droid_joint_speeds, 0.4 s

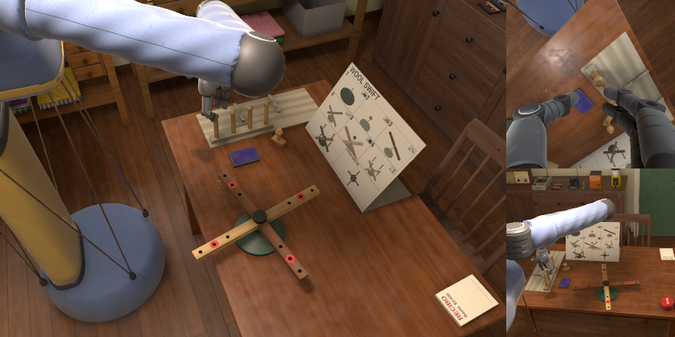R joints 79 32 -108 119 -71 -26 125, 575 -87 942, 10 3 -99, 64 77 9, 42, tips 0 -33 177, 15 31 178, -15 31 178. Torso joints 928. Base. Camera 339 -1143 1917, 21 61 -77, 95 -32 1

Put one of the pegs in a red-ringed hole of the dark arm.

[0.01, -0.17, -0.04, -0.18, -0.03, 0.23, -0.20, 0.73, 0.000, 0.000, 0.000, 0.000, 0.000, 0.000, 0.000, 0.000, 0.000, 0.002, 0.000, 0.000, -0.002]
